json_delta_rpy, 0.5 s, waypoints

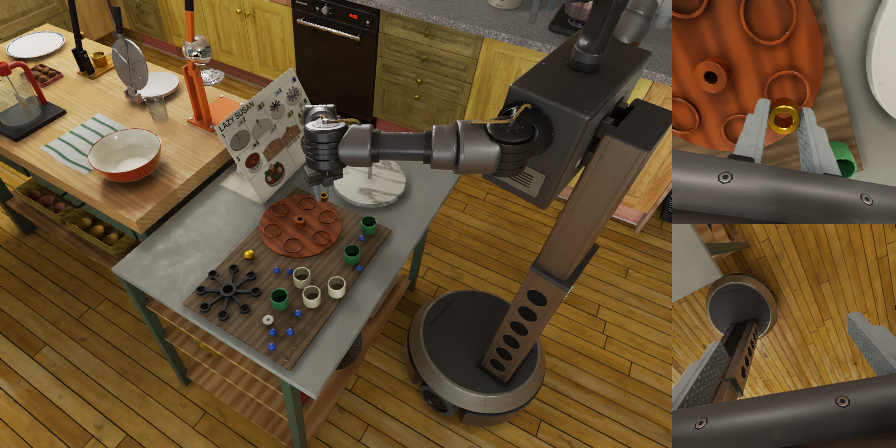R 323 -417 500, 0 0 -100, 0 -100 0, 110. L 536 338 111, 0 0 -100, -41 -91 0, 27. Base. Camera -201 1068 1138, 46 -49 -75, -73 -68 0

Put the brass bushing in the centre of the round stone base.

{"right": {"position": {"x": 0.0, "y": 0.1, "z": 0.0}}, "left": {"position": {"x": 6.0, "y": -206.0, "z": 27.0}, "rotation": {"roll": -0.3, "pitch": -0.2, "yaw": 16.3}, "grip": 0.20}}
